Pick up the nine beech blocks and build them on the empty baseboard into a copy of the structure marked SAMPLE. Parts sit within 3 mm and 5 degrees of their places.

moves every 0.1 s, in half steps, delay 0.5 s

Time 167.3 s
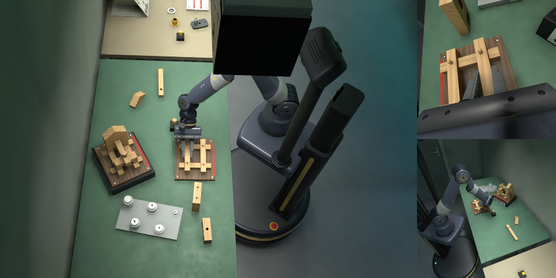C559 R507893464501571429400500498022e551781510

hold
R502506499
R502498499499500498500
hold
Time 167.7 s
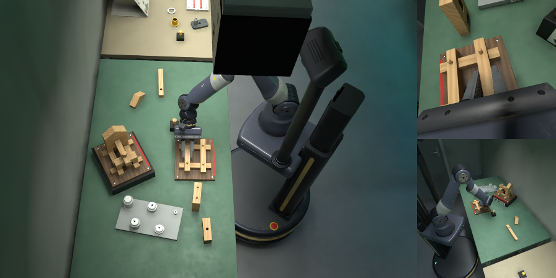C559 R507893464501570429400500498022e551781510

R501500502
R503502501
R504504499
R504504499
R503504501
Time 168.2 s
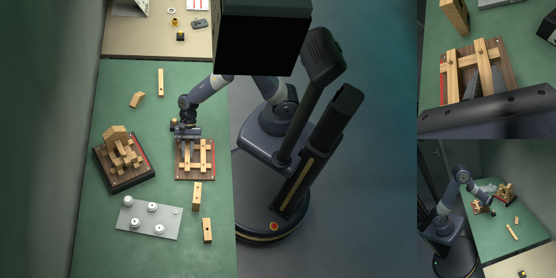C559 R507893464501570428400500498022e551781510

R503506501
R501506502
hold
hold
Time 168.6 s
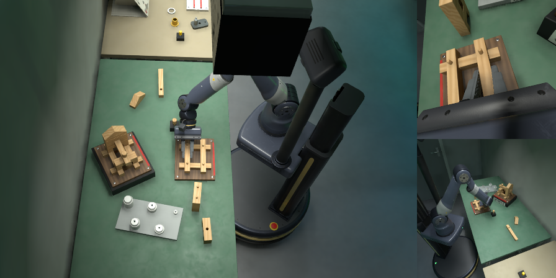C559 R507894464502570428400500498022e550782510

R503502501501500502517
hold
hold
hold
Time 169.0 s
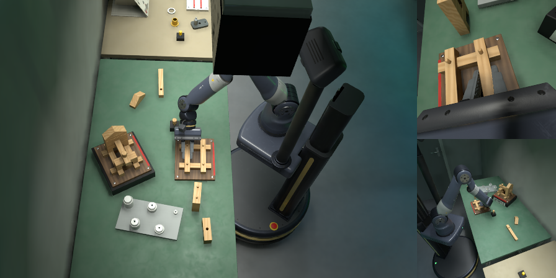C559 R507895464502569428400500498022e549782510

hold
hold
R502480499500502500500
R503460495500502500517
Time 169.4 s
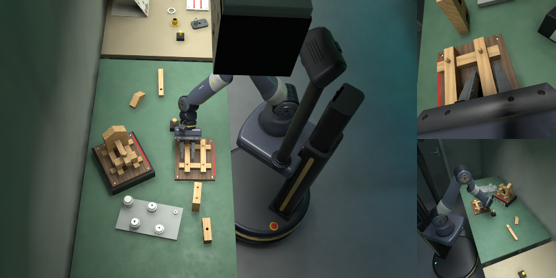C559 R507895464501570428400500498037e549782510

R506446479503502503500
R510440459504504507500
R516440438504504507500
R518444427505506503500
R520452420504508501500
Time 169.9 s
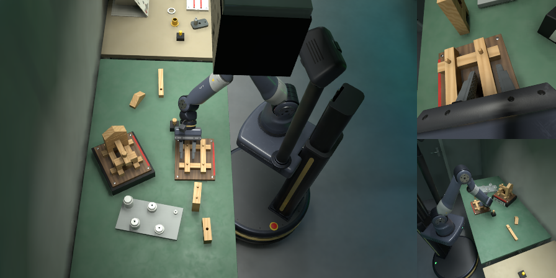C559 R507894464501570428400500499039e550781510

R521462415502508499500
R522472411501508497500
R524480410501506497500
R523490421499504496500
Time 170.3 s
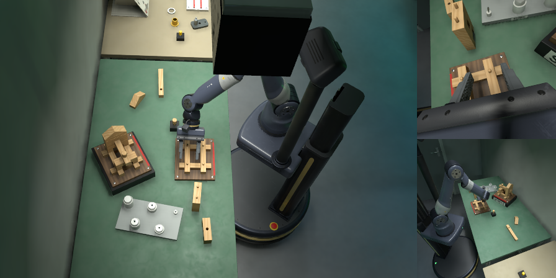C559 R509882455497572430400496501056e562774506

R518500439499502496500
R512510458499498498500
R508512472499496498500
R505508488
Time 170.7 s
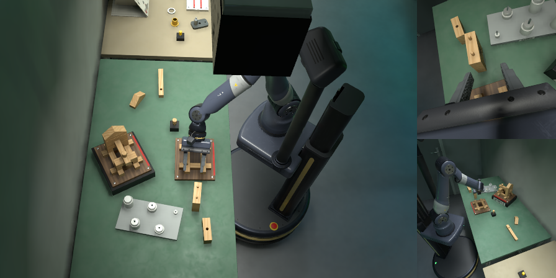C559 R513873436493574433400497507056e571770499

R504502499
hold
hold
R501514496
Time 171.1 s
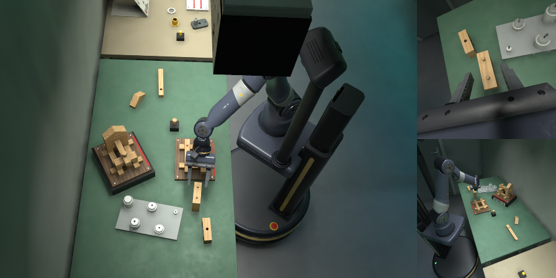C559 R517873422494574433400500508056e572772493

R499530492
R498538488
R501536489
R501530491
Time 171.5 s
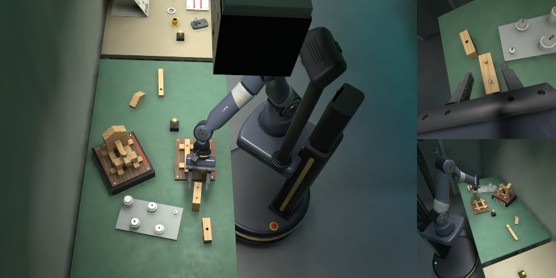C559 R518874420495574433400500507056e571772492

R500520494
R501508497
hold
hold
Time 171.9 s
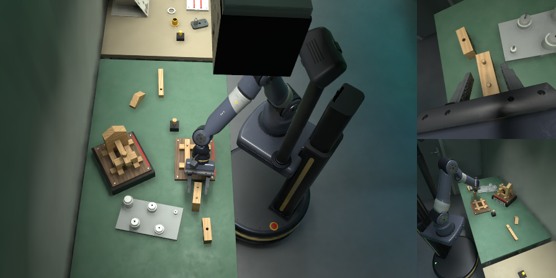C559 R518881418495574433400500507056e568775489

R501500502500500500461
hold
hold
hold
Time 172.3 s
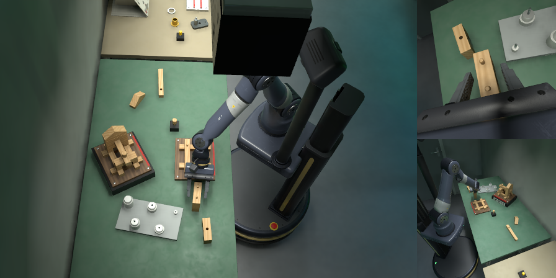C559 R518885417495574433400500507056e565777486

hold
hold
R503496501
R501484502
R501470502
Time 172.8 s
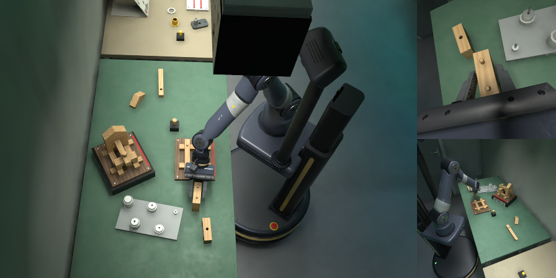C559 R518885417495574433400500507035e565777486

R501454502
R500448500
R500464500
R503486501
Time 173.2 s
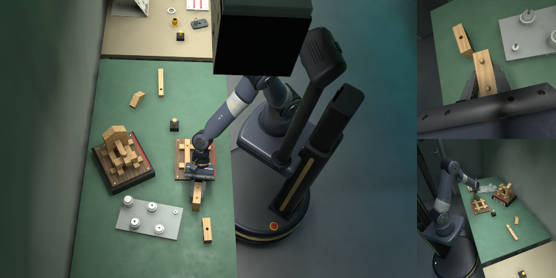C559 R518885417495574433400500507030e565777486

hold
hold
R501484515498504501500
R499470530499506503500
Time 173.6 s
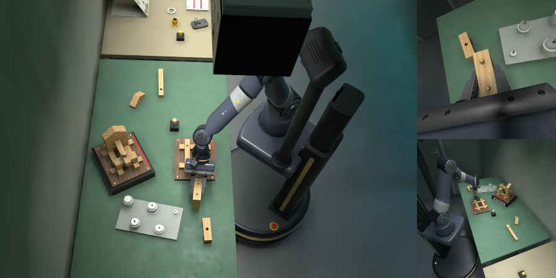C559 R517875417495574433400500507030e569774489

R499464549497512505500
R496466560497518503500
R496472558496524501500
R495480548494530502500
R496486541494534502500
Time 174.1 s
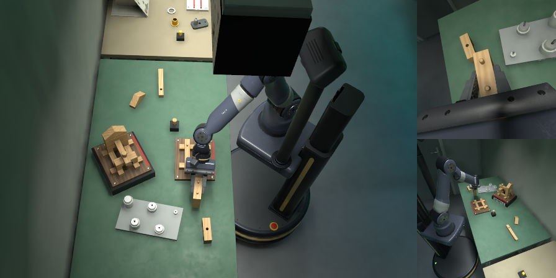C559 R517874418495574433400500508030e571773491

R496488539494534502500
R496490539494534502500
R496490539496534501500
R495490537496534501500
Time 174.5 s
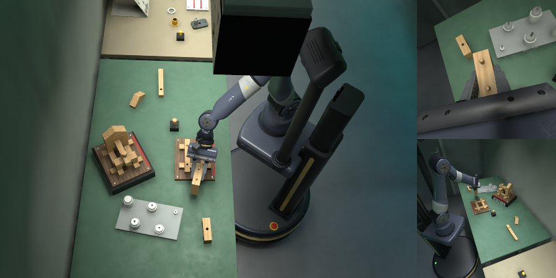C559 R517867429484572432402498521030e579768499

R495492537496532501500
R496494539496532501500
R496494541496534501500
R498494540498534501500
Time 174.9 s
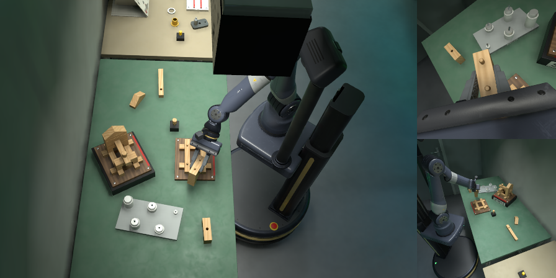C559 R515864438466569436411499546030e587765504

R498496540500534500500
R498496540500534500500
R496498541497534499500
R499500542499534496500
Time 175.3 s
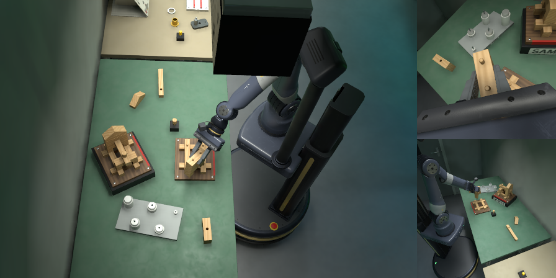C559 R514863446450567444426500567030e593763507

R500502546501534496500
R500504546502534493500
R500506546500534494500
R501508548502534493500
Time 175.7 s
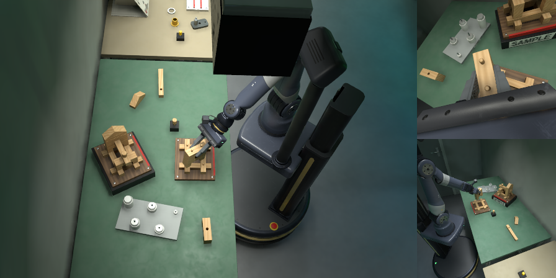C559 R513862455437566459446501584030e598763510

R503508547502532493500
R504512545504528492500
R502518539504522492500
R500522527503512495500
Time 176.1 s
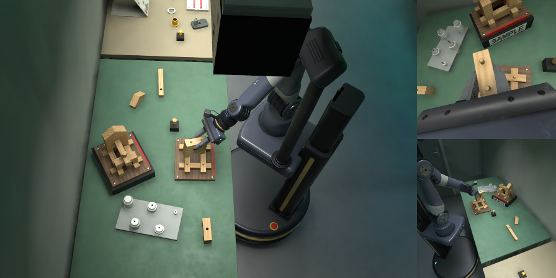C559 R513863464431568476469502595030e601762511

R502522514501504497500
hold
R503502503
hold
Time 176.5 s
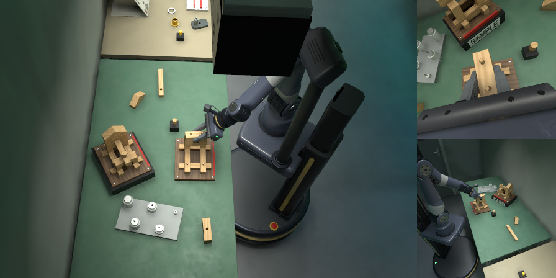C559 R513866474432573494493502600030e601762511

hold
R500504500
R500510500
R503512501
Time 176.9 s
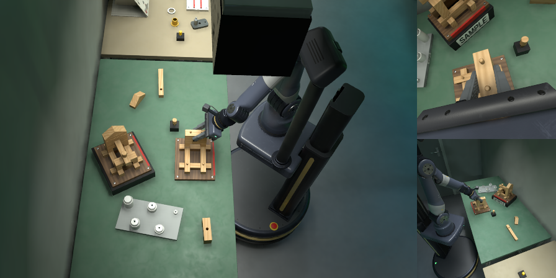C559 R513870478433575498498501600030e598763509

R503508501
R501504502
R501502504
R501506504
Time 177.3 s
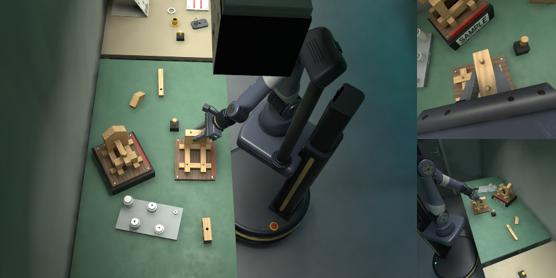C559 R513870478433574498498501600030e597763509

R501508502
R500510500
R502508499
hold
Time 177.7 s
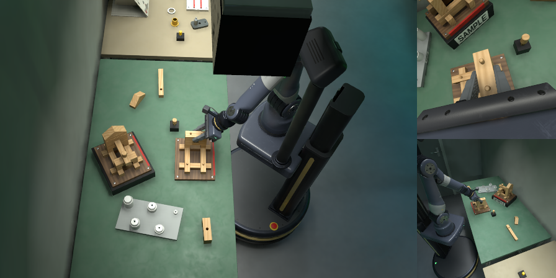C559 R513873478433575499498500600030e596763508

hold
R501504502500500500516
hold
hold
